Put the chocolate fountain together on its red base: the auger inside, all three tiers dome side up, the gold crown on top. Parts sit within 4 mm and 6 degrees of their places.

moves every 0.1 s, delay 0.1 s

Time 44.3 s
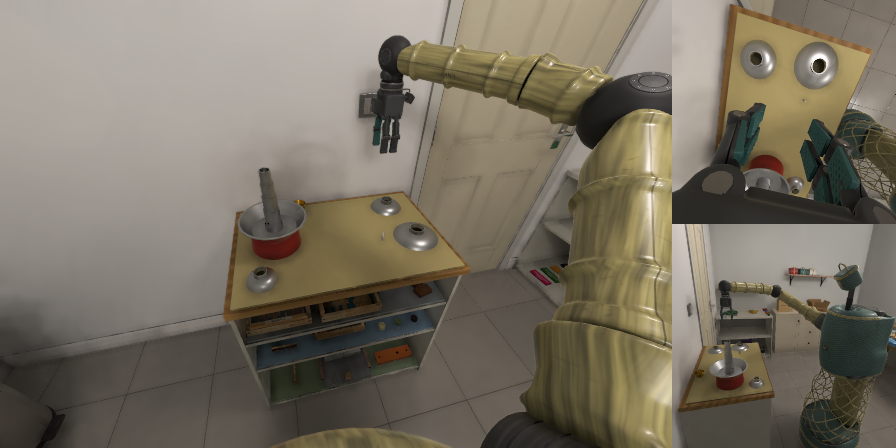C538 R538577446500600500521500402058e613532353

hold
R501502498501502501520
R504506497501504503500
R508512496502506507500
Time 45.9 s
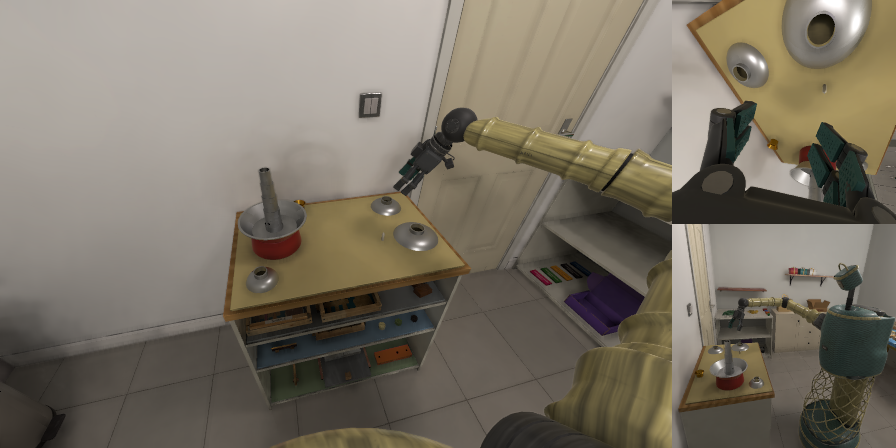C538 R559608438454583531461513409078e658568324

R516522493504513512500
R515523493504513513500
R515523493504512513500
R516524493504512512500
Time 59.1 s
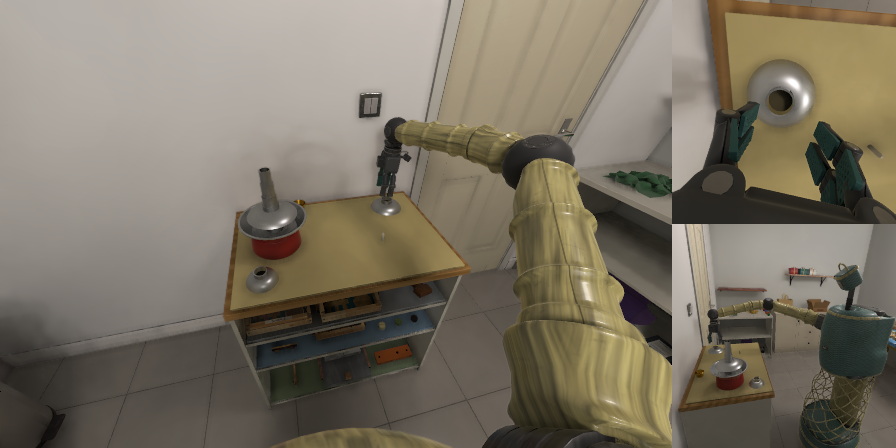C538 R552637480497600499504499400072e599561370

R508515506501500496500
R502508501
hold
hold
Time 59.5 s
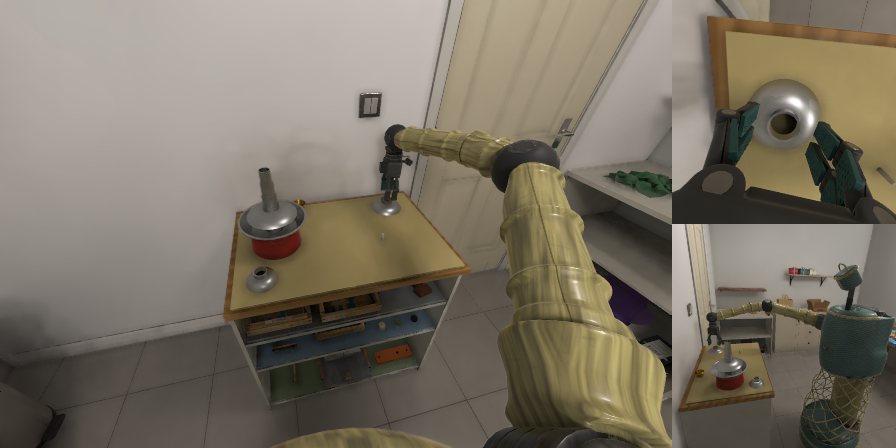C538 R554641481500600500504500400072e598563371

hold
hold
R499502500
R498506499
R497512498
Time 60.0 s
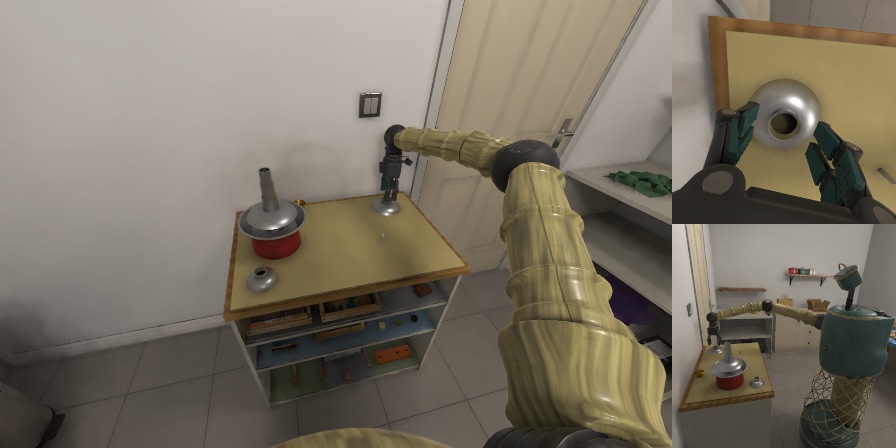C538 R554642481500600500504500400072e597564371

R497515498
R499513499
R499509499
hold
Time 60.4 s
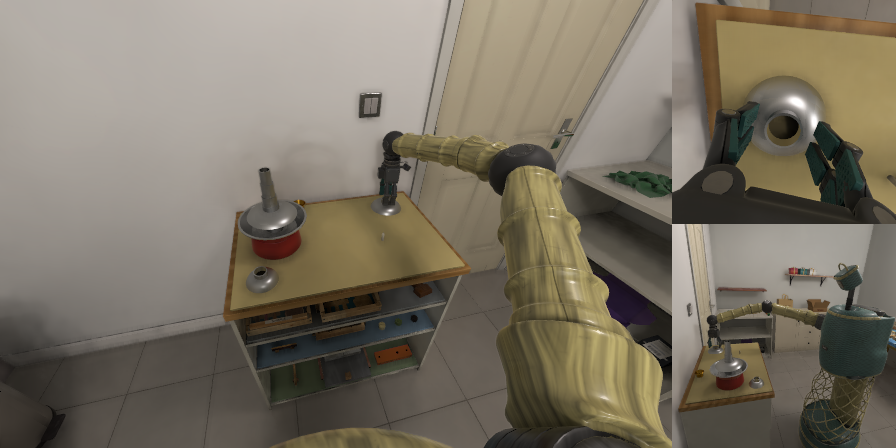C538 R554648481500600500504500400072e597566371

hold
R500499500500500500463
hold
hold
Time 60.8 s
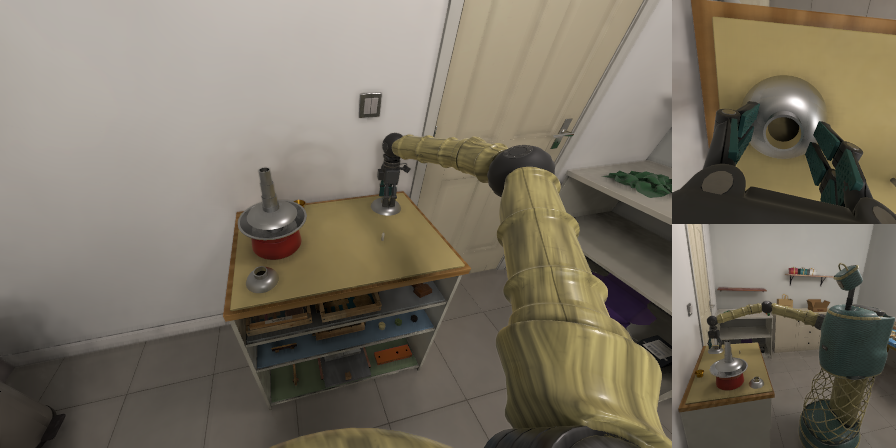C538 R554649481500600500504500400061e597566372

hold
hold
hold
R499492499
R499484499
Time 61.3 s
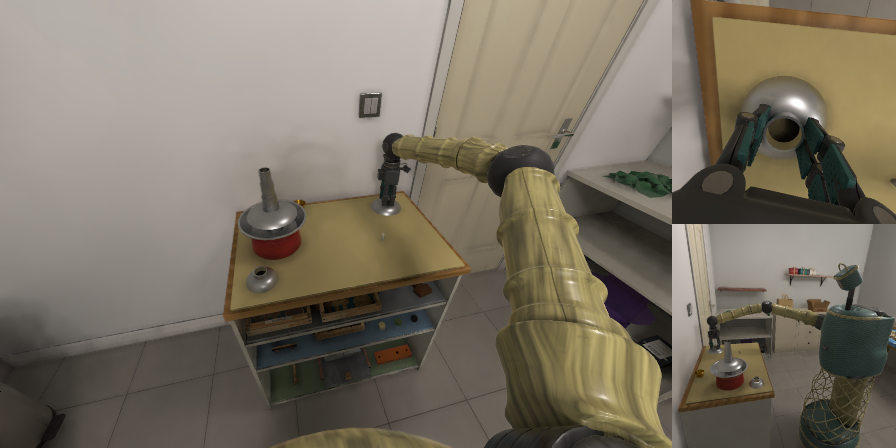C538 R554649481500600500504500400046e597566371

R496472498500499500500
R492462495
R485456491500498500500
R478454487500497500500
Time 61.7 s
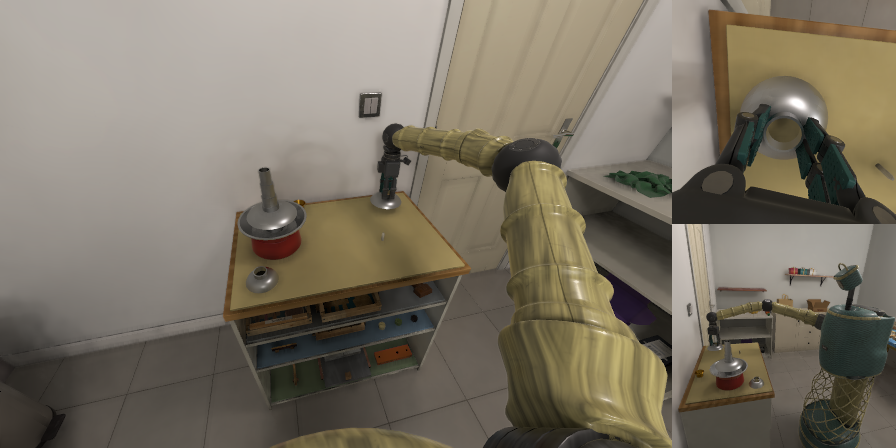C538 R550633479500600500506500400046e598559370

R472456485500496500500
R468459483499496500500
R465464481499496500500
R463467480500495500500
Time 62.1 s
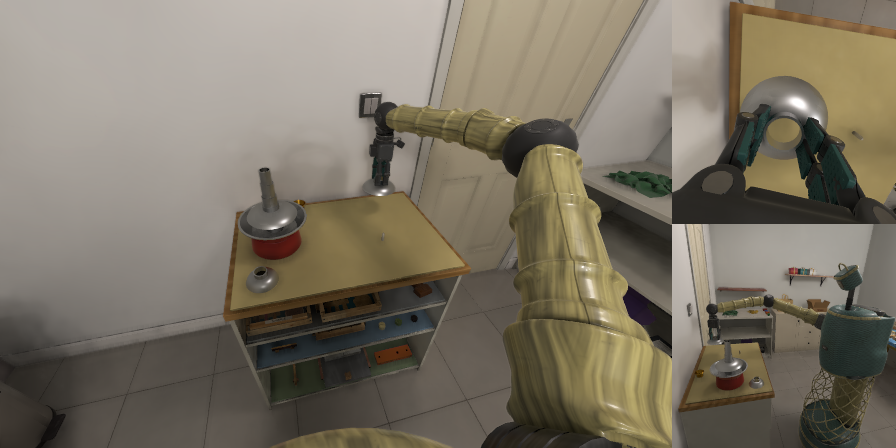C538 R539617473500600500511500401046e597549368

R462468479500495500500
R461469478499495500500
R461471478499495500500
R459472478500495500500
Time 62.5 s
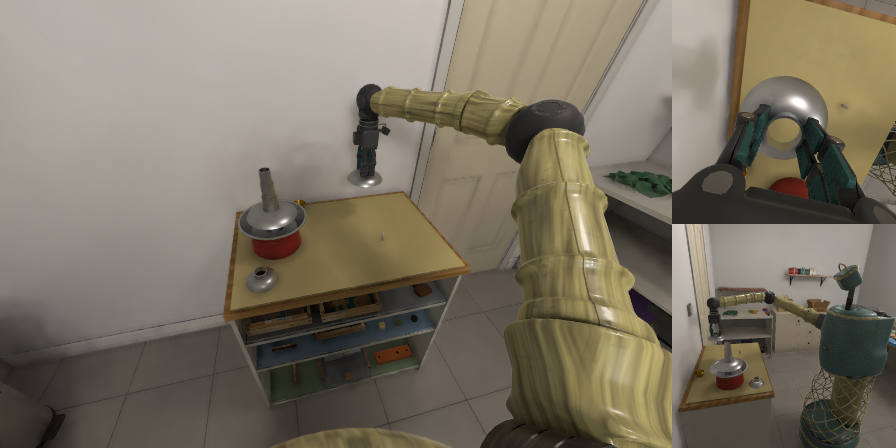C538 R520602462501600500519500402046e593542367

R459474478500494500500
R459474477500494500500
R459474477499495500500
R458474477499495501500
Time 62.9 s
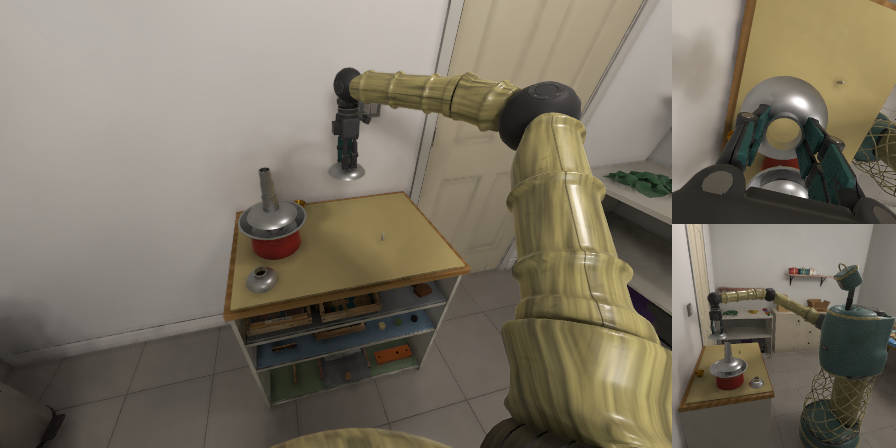C538 R503591452501600500527500404046e586535366

R458474478500494501500
R459475477500494500500
R459475477500495500500
R458474477500495500500
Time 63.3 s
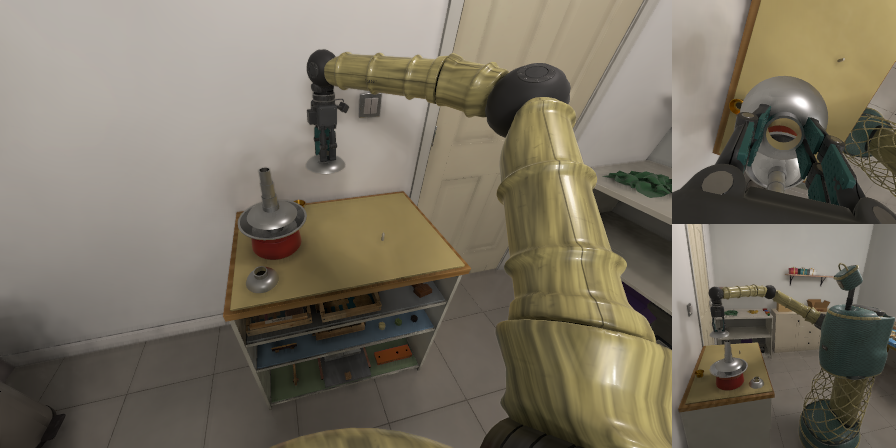C538 R484580442500600500536500407046e577528366

R459475477500495500500e474483497
R458476477500494500500e472484497
R457479476500494500500e472487497
R456483476500494500500
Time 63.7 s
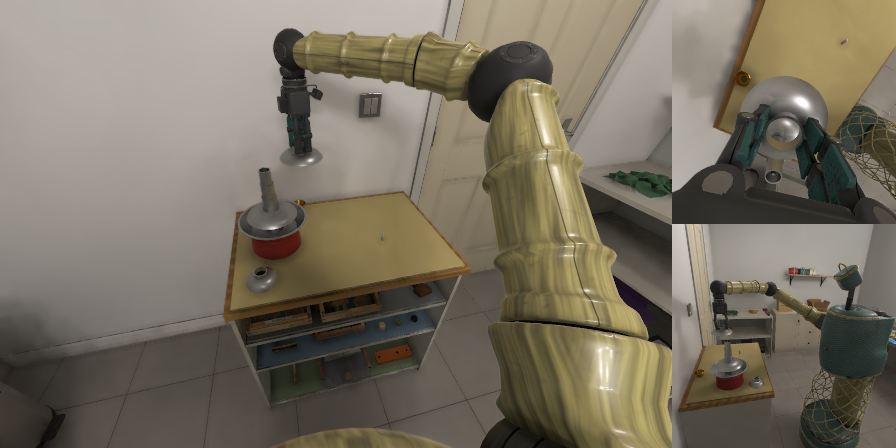C538 R468571433501600500543500410046e565522364

R457491476500494500500
R459500477500494501500
R468513483500495501500
R480523489499496500500
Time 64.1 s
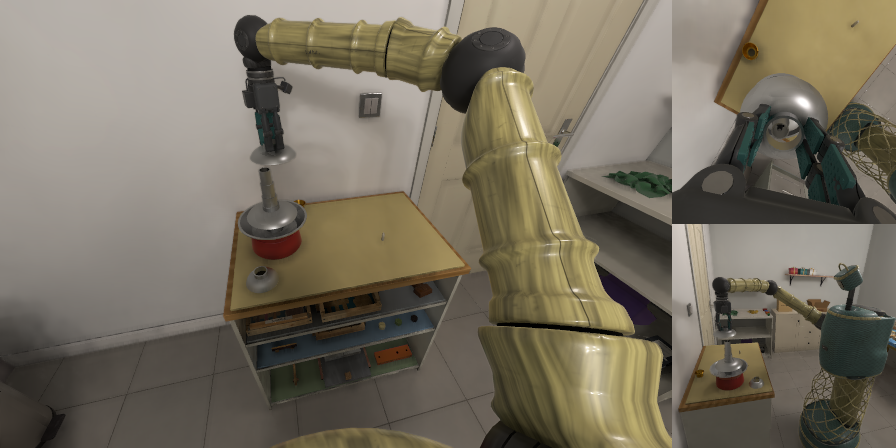C538 R450568423500600501551501414046e554520364

R491523495499497500500
R497517498
R500509499
R500505499
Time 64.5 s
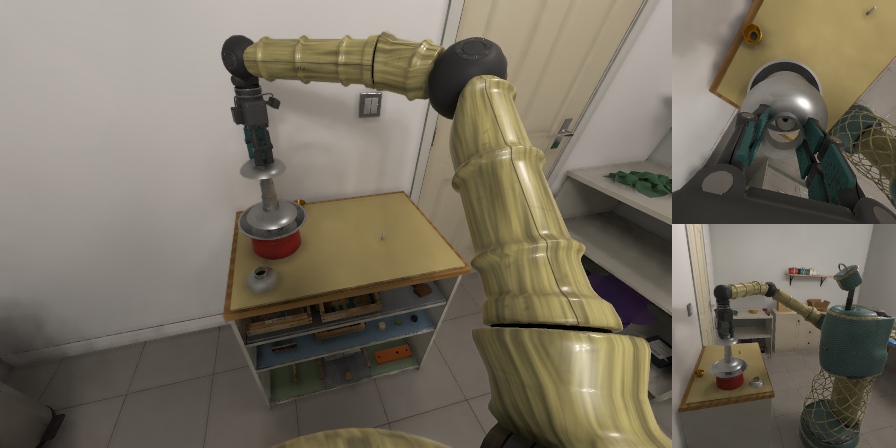C538 R447577421500600500554500416046e553523366

hold
R500502500
hold
hold
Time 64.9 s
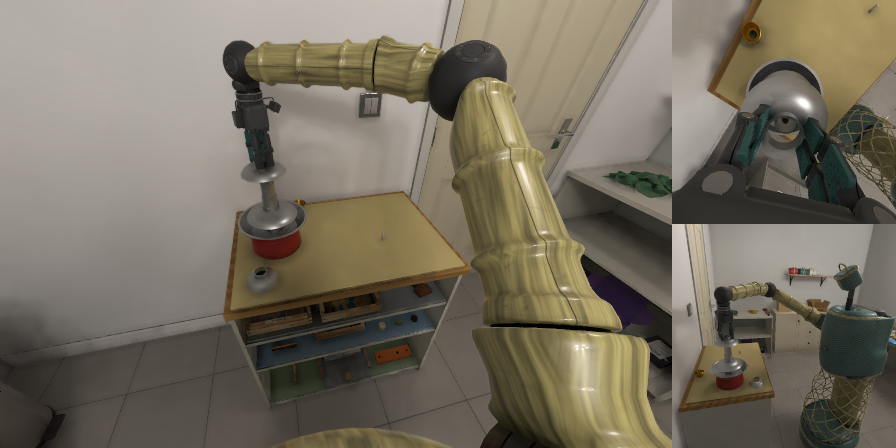C538 R447579421500600500554500416046e554523366

R500500500
hold
hold
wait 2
R501504499
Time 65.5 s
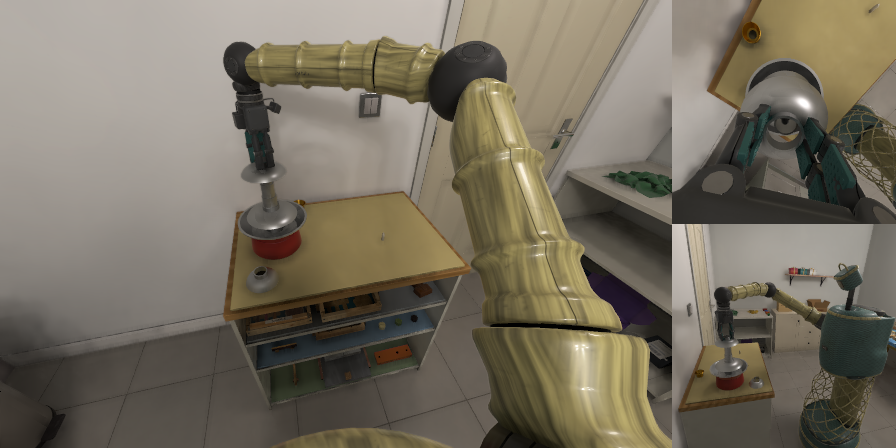C538 R447579421500600500553500416046e554524366

R502511498
R502520498
R501527499
R499526500
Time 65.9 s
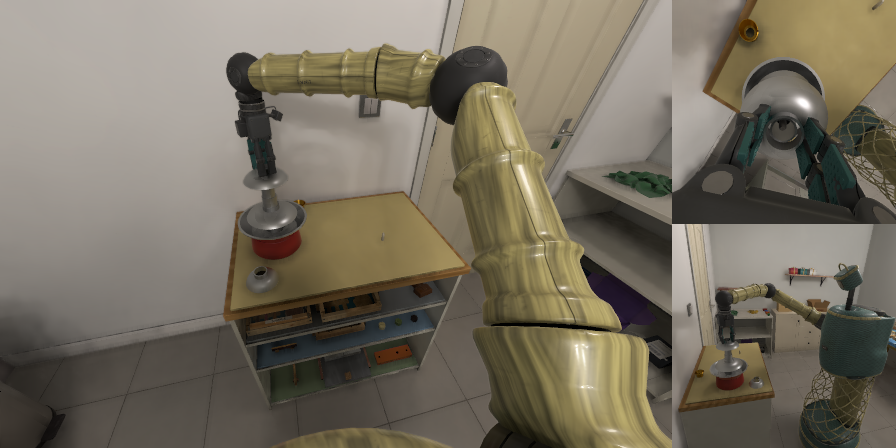C538 R447587421500600500553500416046e555527368

R499519500
R500512499
R500508499
hold
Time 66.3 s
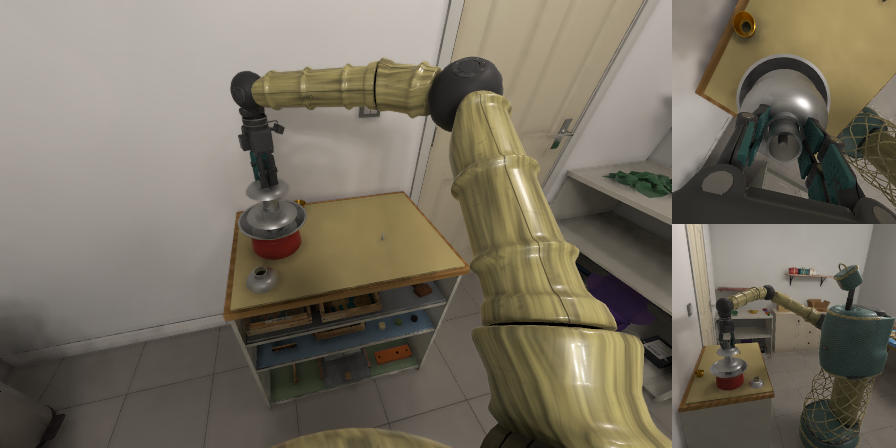C538 R447594421500600500553500415046e556529369

R500501500
hold
hold
R499505499
R499511499
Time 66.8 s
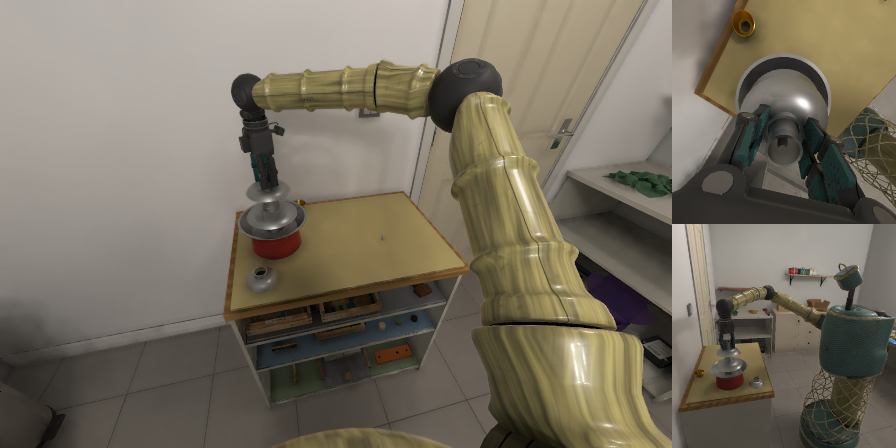C538 R447595421500600500553500415046e556530369

R500517500
R500519500
R500516499
R500510499
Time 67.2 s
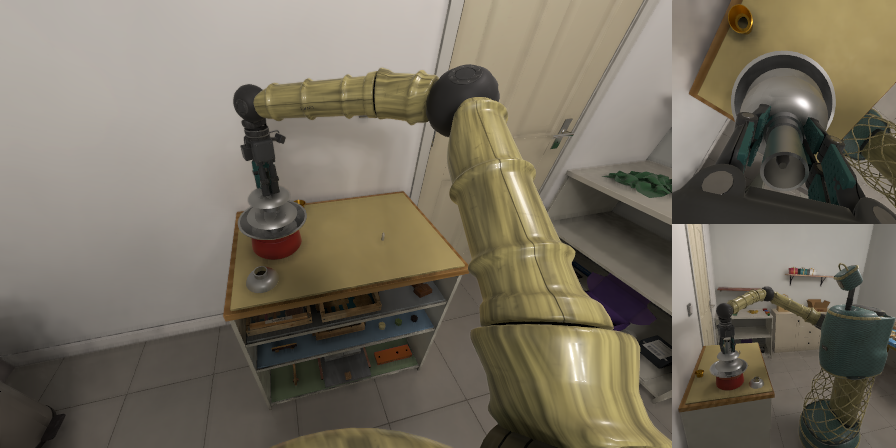C538 R447602421500600500554500416046e556533370

R500504500
R500501500500500500526
hold
hold
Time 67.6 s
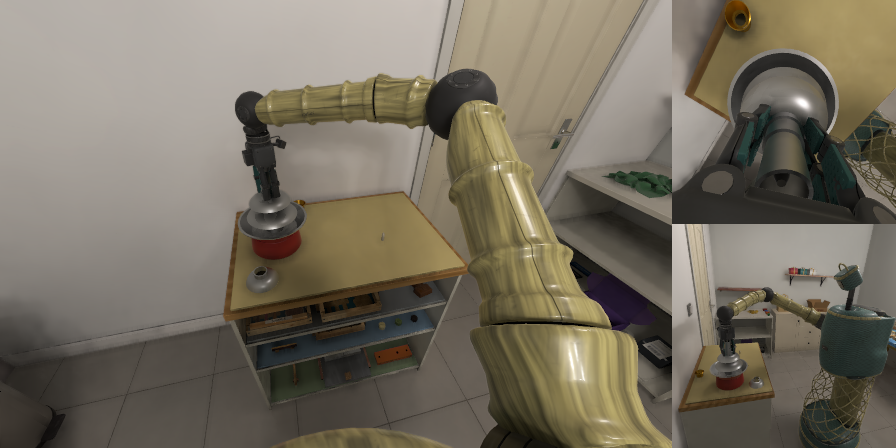C538 R447604421500600500554500416056e556533371

hold
hold
hold
hold
R500493500
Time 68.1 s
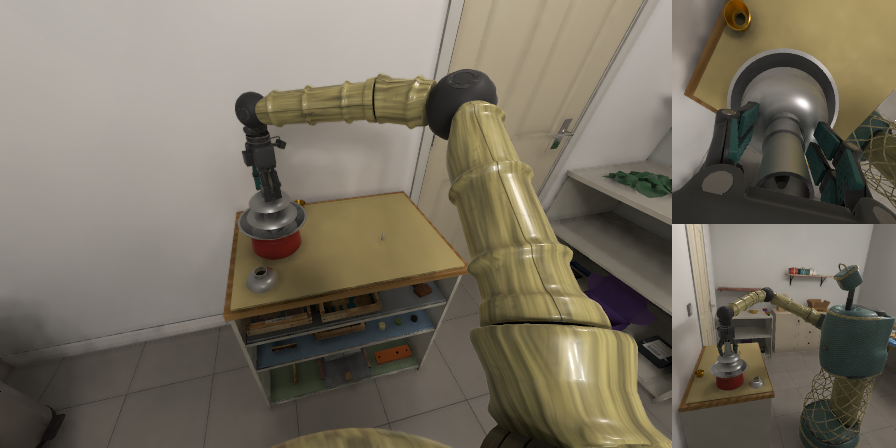C538 R447604421500600500554500416072e556533371

R499484499
R499471499
R499461498
R499453494500499500500
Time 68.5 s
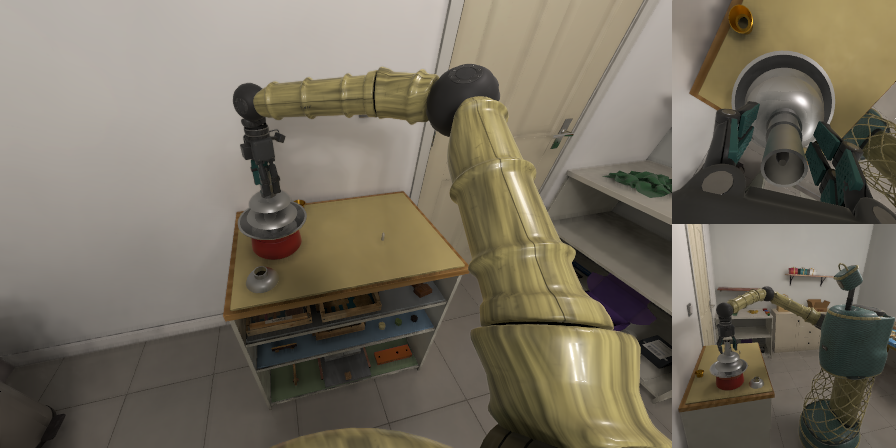C538 R447595421500600500553500415072e556529369

R499450488500498500500
R497458478500497500500
R496471468500495499494
R496488459500494499500
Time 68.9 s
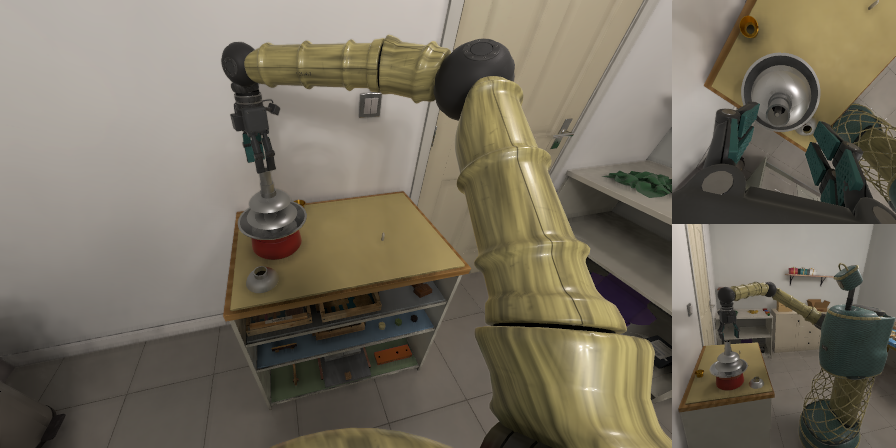C538 R446576413500600500557500418072e557520364

R495503453500493500500
R495519453499492500500
R496530458499493500500
R496541465499493500500
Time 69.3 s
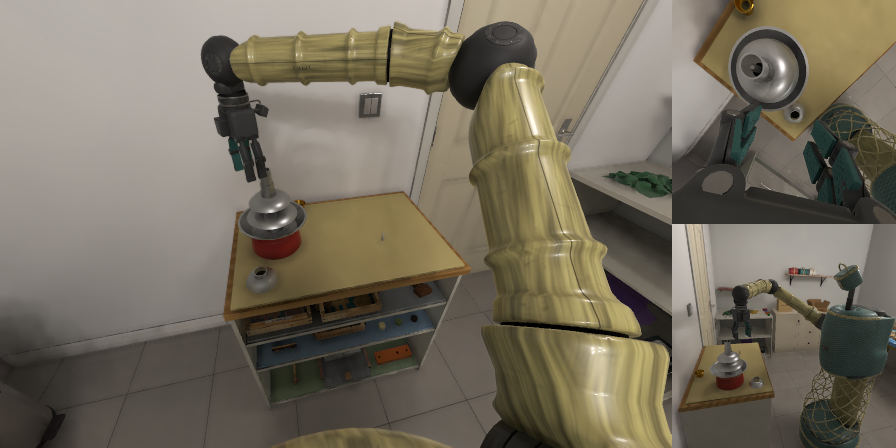C538 R445579394501600501565500424066e561519363

R498546472499494500500
R499551479499494500500
R499551484499495500500
R499552487499496500500
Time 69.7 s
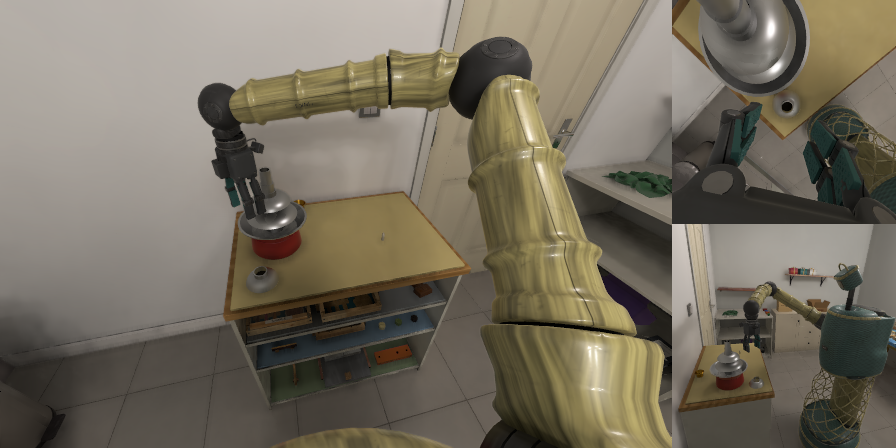C538 R444600383501600501572500431066e561526367

R498552491500496501500
R499554493500495501500
R500552495500496500500
R500548496500497500500
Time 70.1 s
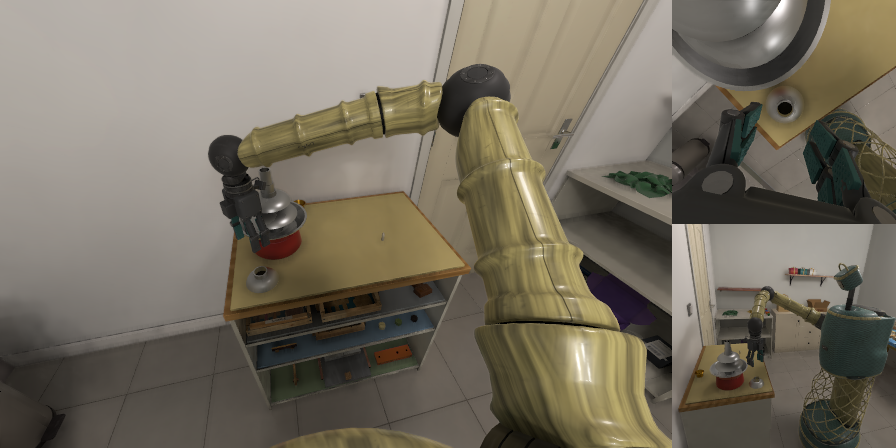C538 R443623379500600500577500436066e559535371

R500542497500497500500
R500531499
R500520500500499501500
R500509500
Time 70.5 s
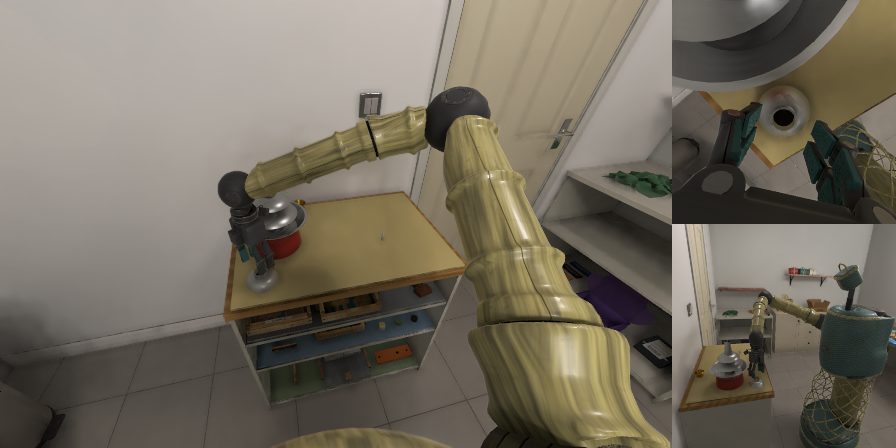C538 R443640378501600500579500438066e556542374

hold
hold
hold
hold
R500503500
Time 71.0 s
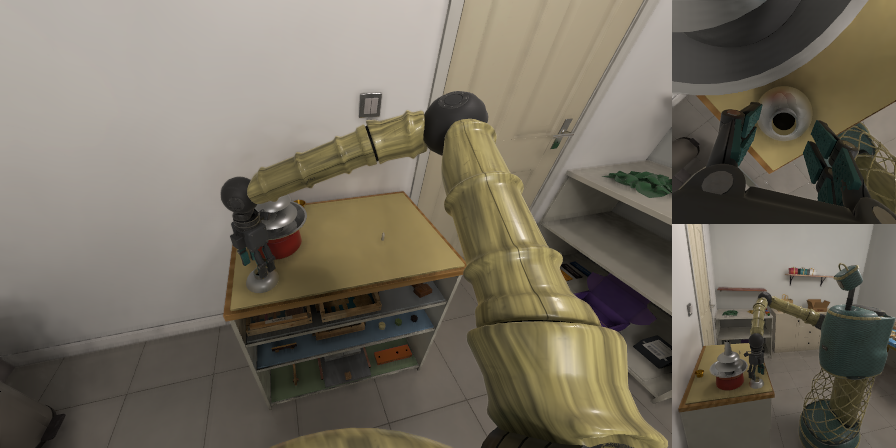C538 R443641378500600500579501439066e557542374

R500506500
R500512500
R500515500
R500514500
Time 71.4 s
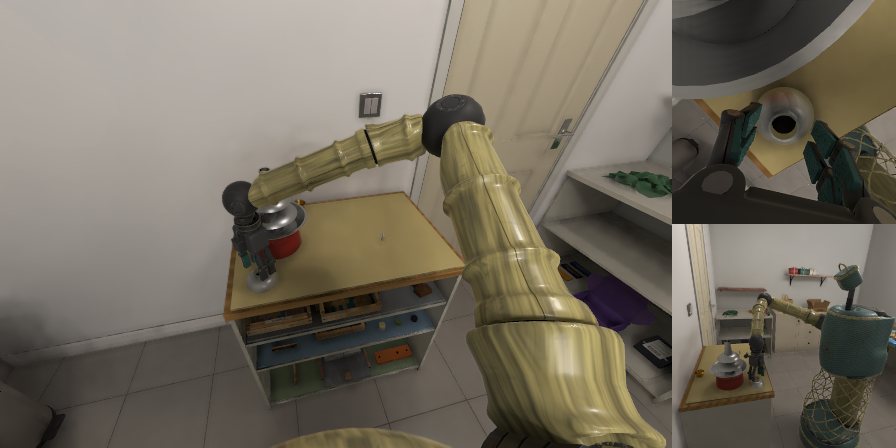C538 R443646378500600500579500439066e556544375

R500509500
hold
R500500499
R500500499500500500464
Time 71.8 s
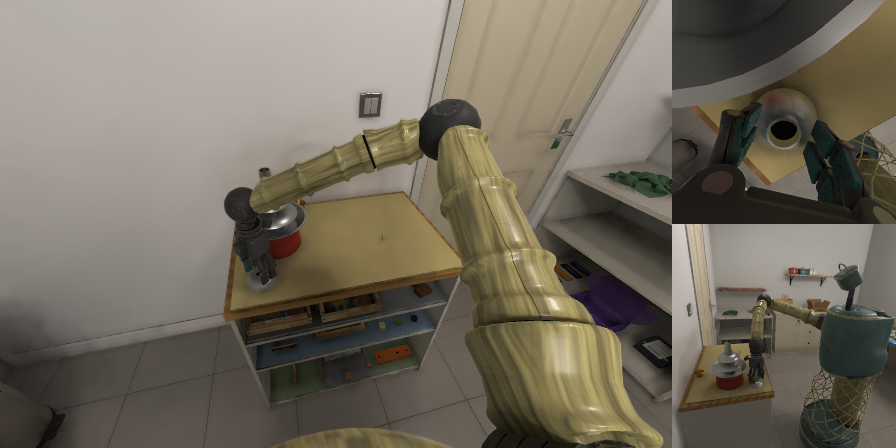C538 R443648378500600500579501439066e555546375

hold
hold
hold
hold
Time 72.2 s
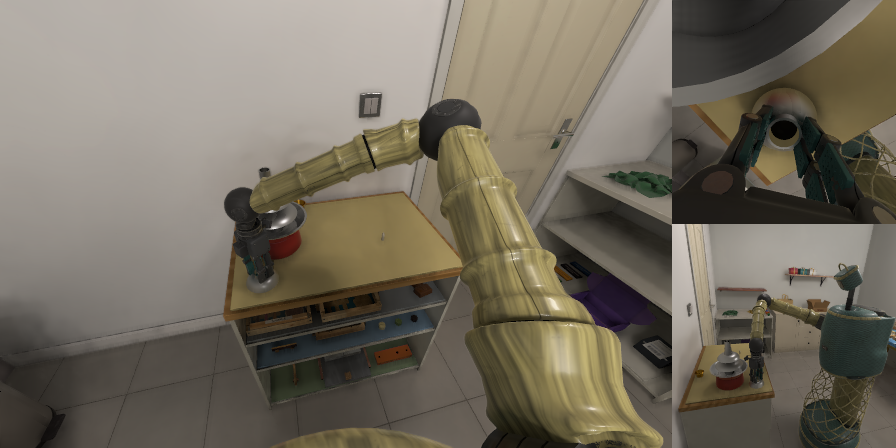C538 R443648378500600500579500439040e555546375

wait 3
R499494499
R499486499
R500473497
R500462496
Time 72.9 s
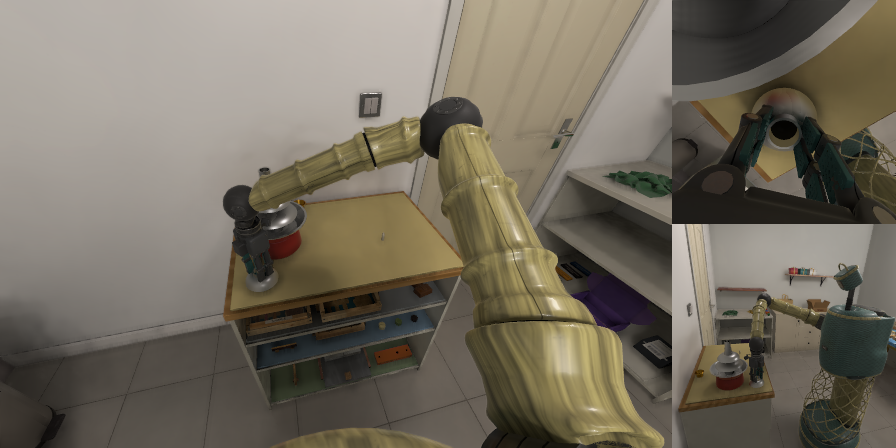C538 R443644378500600500579500439040e557542374

R499453496
R498449496
R499448498
R499447500
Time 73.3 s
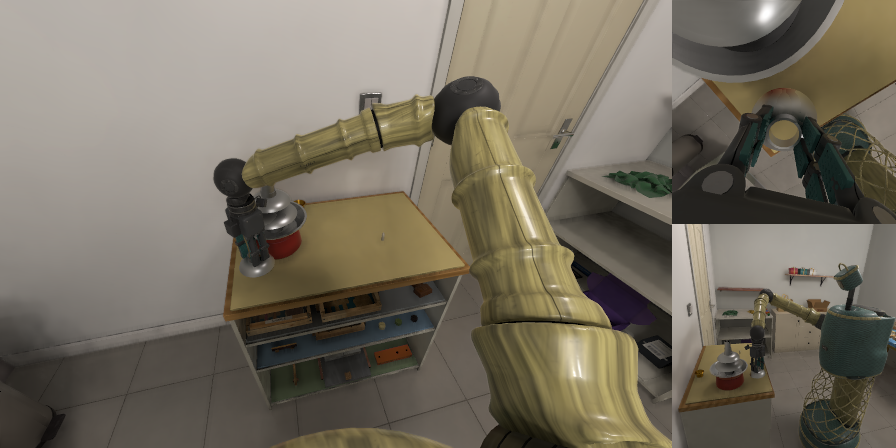C538 R443623376499600501579501439040e560532370

R500448503500501499500
R500448505
R500449508500501500500
R500450512500502500500
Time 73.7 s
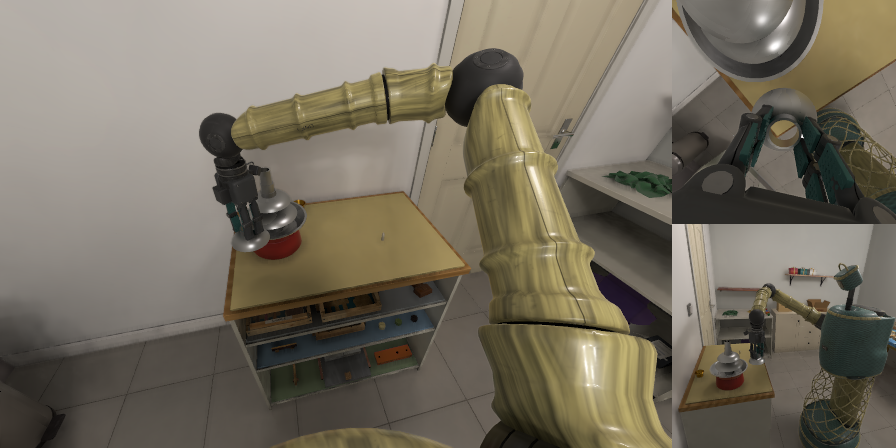C538 R443600378500600500578500438040e562523365

R501452518500502500500
R501455524500502500500
R502460531500503500500
R503466538500504499500
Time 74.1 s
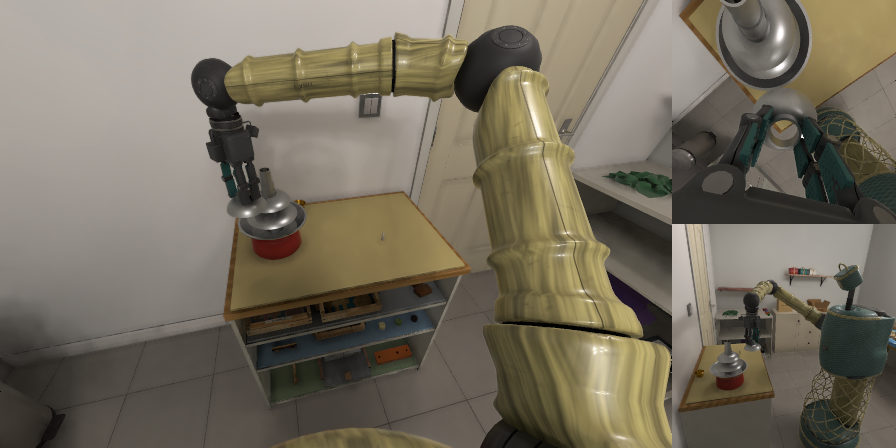C538 R444579387500600500576500435040e562518363

R503475543501504499500
R503482547501505500500
R504490549501505500500
R504499548501505500500
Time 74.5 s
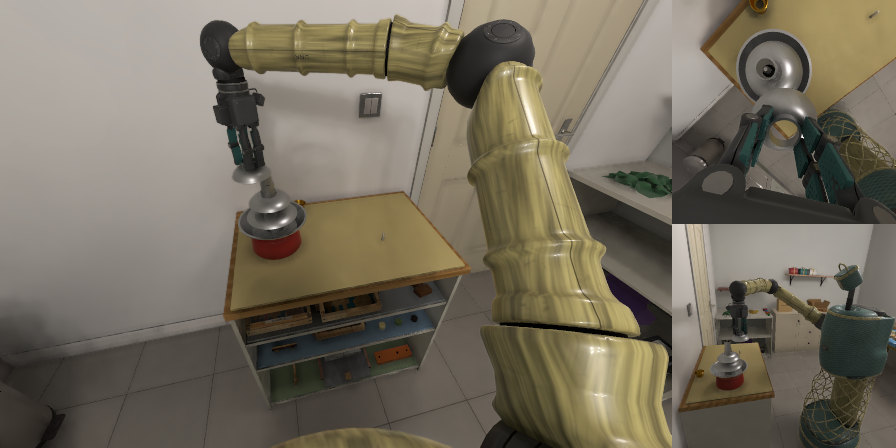C538 R446568409500600499571499430040e557519363

R503512537501504500500
R502521524501503500500
R501522512
R500517504501501500500
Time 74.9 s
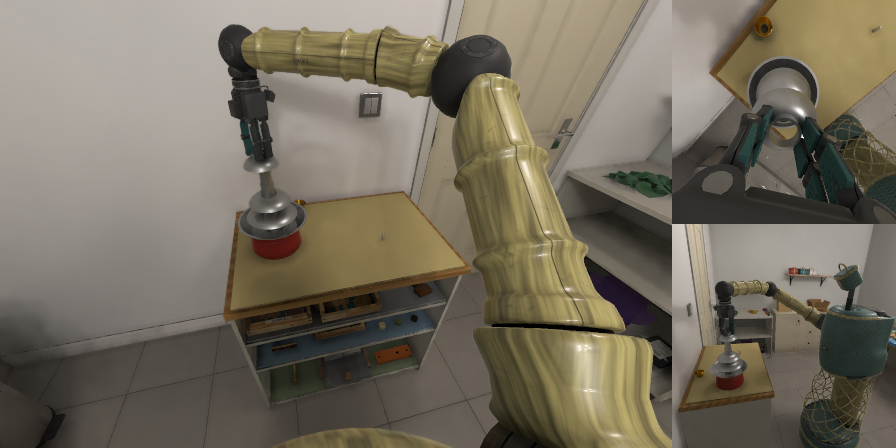C538 R447575420500600499568499426040e554523366

R500510501
R500505500
R500503499
R500503499
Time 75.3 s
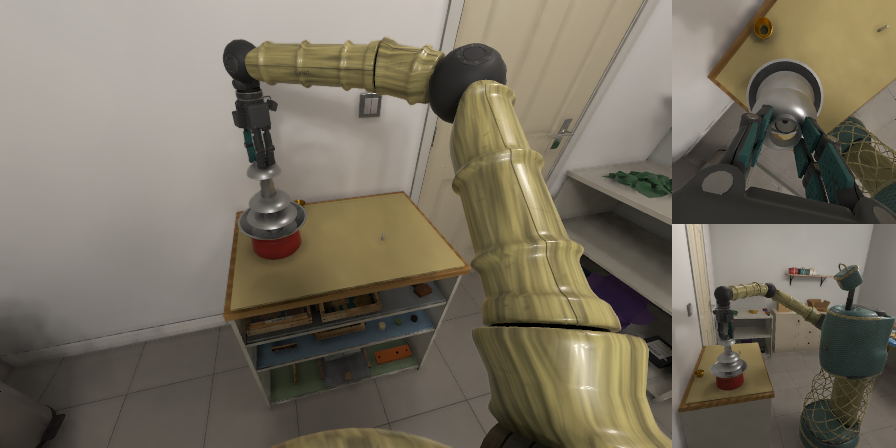C538 R447578421500600500567500426040e554525367

hold
hold
R499500500
hold
hold
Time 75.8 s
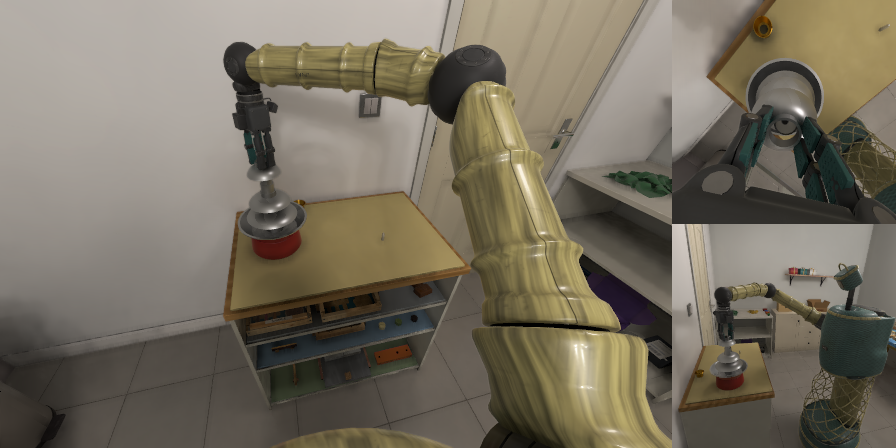C538 R447579421500600500567500426040e554525367

hold
R500499499
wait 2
R501503499
R502506498
R502506498
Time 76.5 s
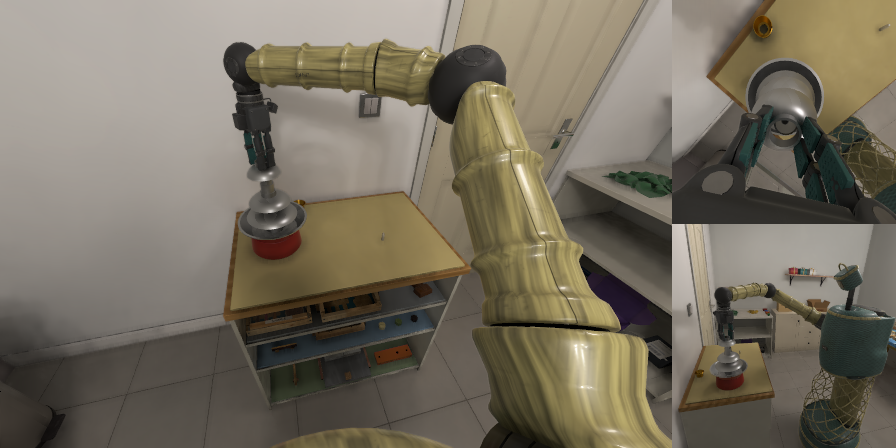C538 R447580421500600500567500426040e555525367

R501505499
R500505500
R499505500
hold
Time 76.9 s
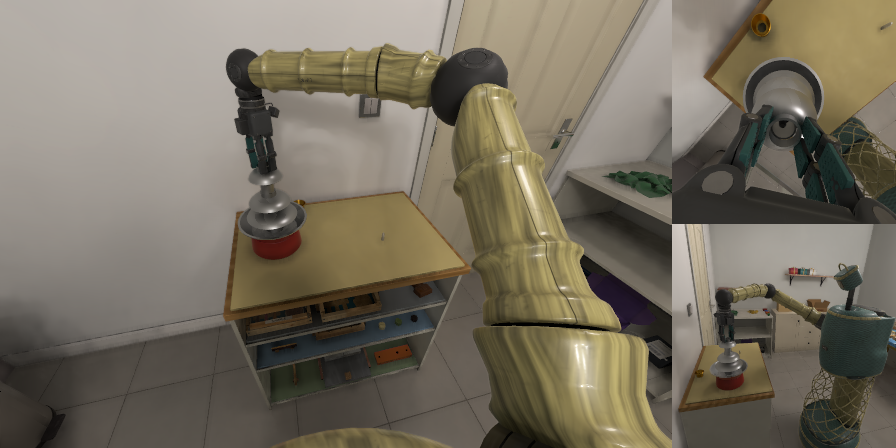C538 R447583420500600500567500426040e555526367

hold
hold
hold
R500506499
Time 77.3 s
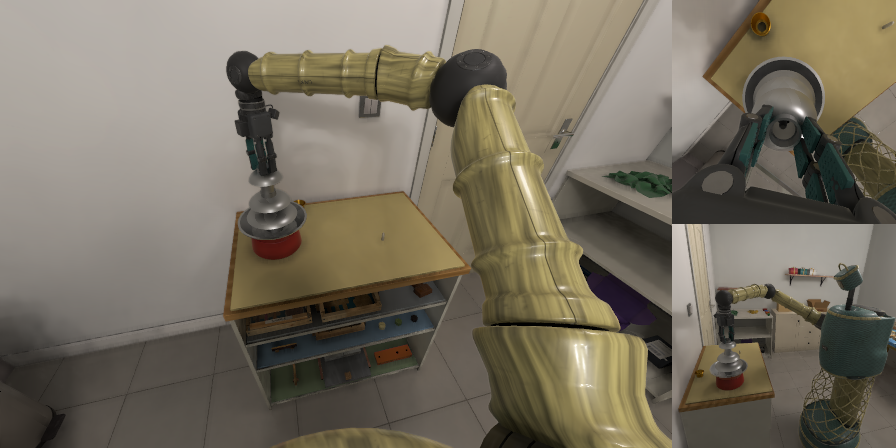C538 R447583420500600500567500426040e555526367

R500513499
R500518500
R500519500
R500515499
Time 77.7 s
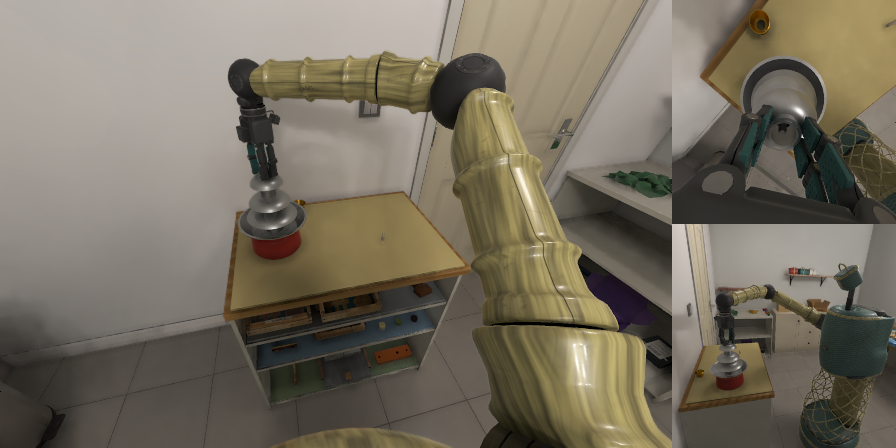C538 R447590420500600500567500426040e556529369

R500509499
hold
R500500500500500500526
hold
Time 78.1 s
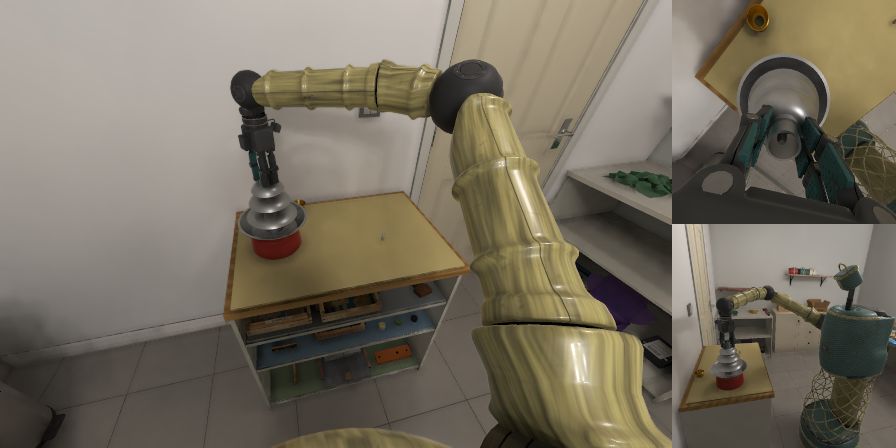C538 R447592420500600500567500426040e556530369

hold
hold
hold
hold
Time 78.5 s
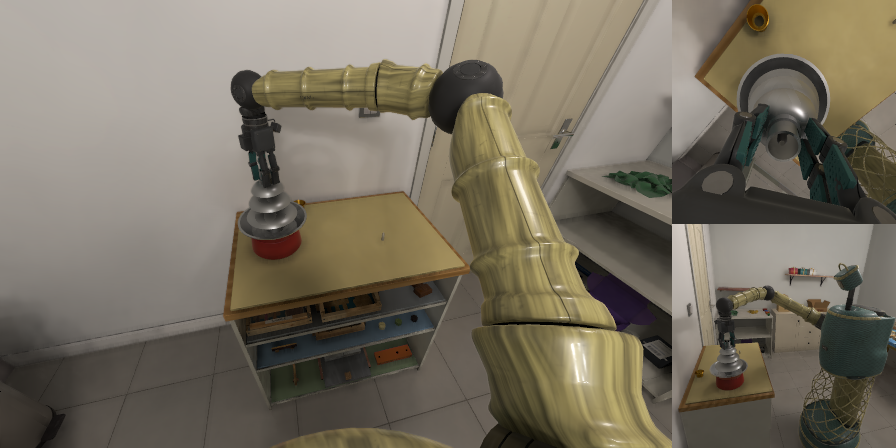C538 R447593420500600500567500426065e556530369

hold
hold
R499494499
R499486499
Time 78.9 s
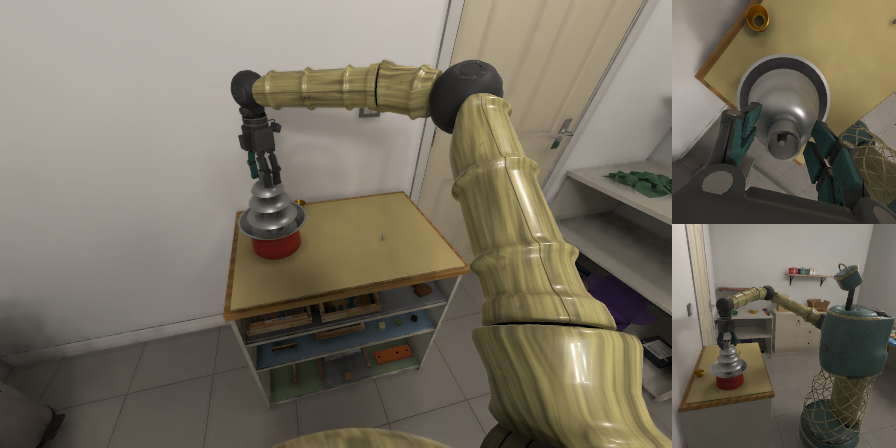C538 R447592420500600500567500426066e556530369

R500474501
R501466504500499500500
R503468512500496500500
R505476522500493500500
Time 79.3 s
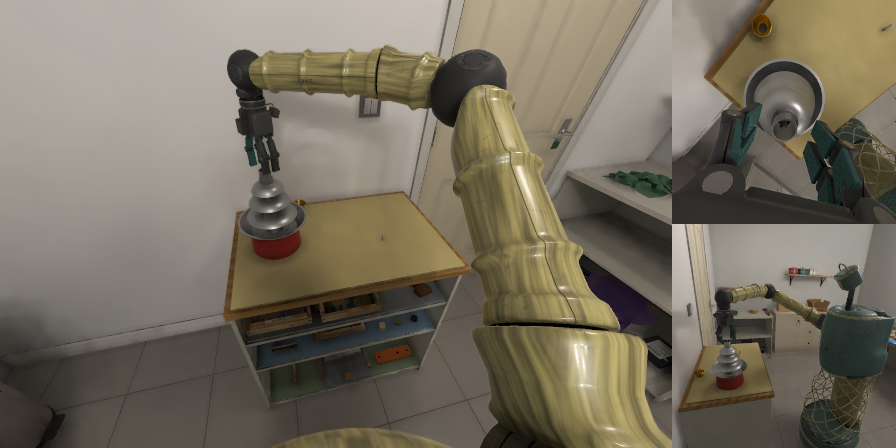C538 R448579423500600500569500428066e555526367

R508492534500490500500
R510506542501488499518
R511519544501487499500
R510526543501487500500
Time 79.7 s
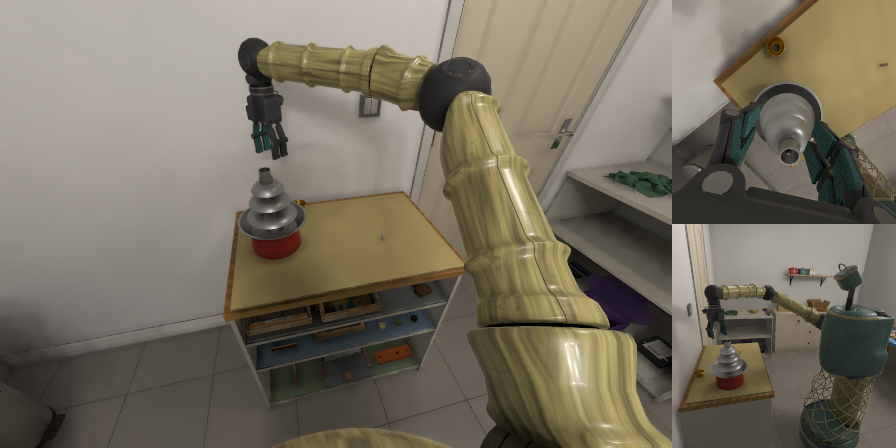C538 R453581442500600500582500443084e549531370

R510530542501487500500
R510533540501487500500
R509536537501488500500
R508540534501489500500
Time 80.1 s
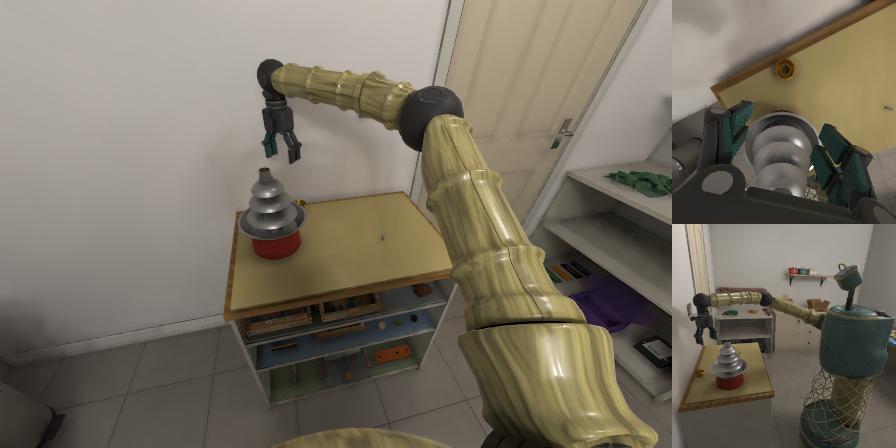C538 R456594457500600500590500457084e543543374

R507543530501489500500
R506545527501489499500
R505547523501490499500
R504549518501491500500
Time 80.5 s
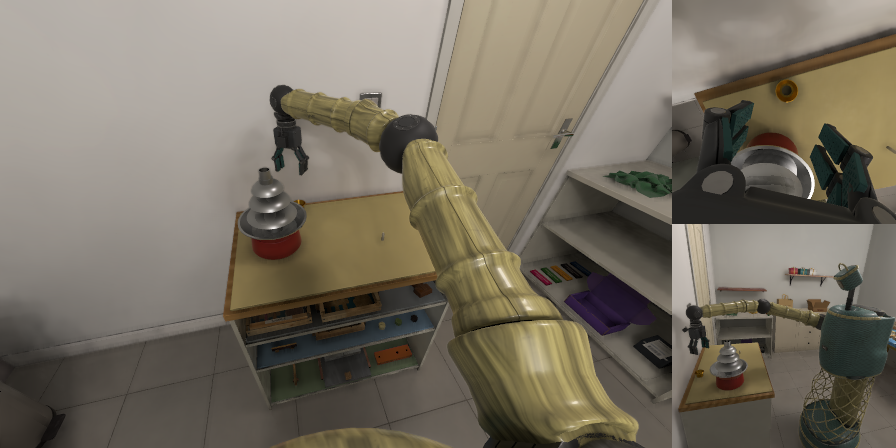C538 R459613469500600499596500472084e536556377

R503551514501492500500
R503551510501493500500
R501548507501494500500
R501540504501495500500
